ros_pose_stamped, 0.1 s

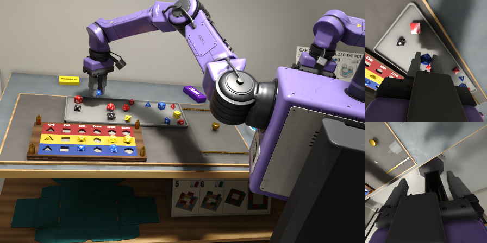R 358 20 1113, 0 0 -100, 0 -100 0, 94. L 425 676 927, 1 0 -100, 87 -49 1, 27. Base. Camera -661 318 1519, 86 3 -50, 15 -97 19
right_pose: {position: {x: 0.3575, y: 0.0198, z: 1.1134}, orientation: {x: 1.000, y: 0.000, z: -0.001, w: 0.000}}
right_gripper: {position: 0.0940}
left_pose: {position: {x: 0.4254, y: 0.6764, z: 0.9266}, orientation: {x: 0.864, y: 0.503, z: 0.003, w: 0.002}}
left_gripper: {position: 0.0267}
base: {forward: 0.0000, left: 0.0000, turn_left: 0.000}

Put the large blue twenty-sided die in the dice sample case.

right_pose: {position: {x: 0.3575, y: 0.0191, z: 1.1135}, orientation: {x: 1.000, y: 0.000, z: -0.001, w: 0.000}}
left_pose: {position: {x: 0.3844, y: 0.6429, z: 0.9400}, orientation: {x: 0.896, y: 0.445, z: 0.003, w: 0.002}}
left_gripper: {position: 0.0218}
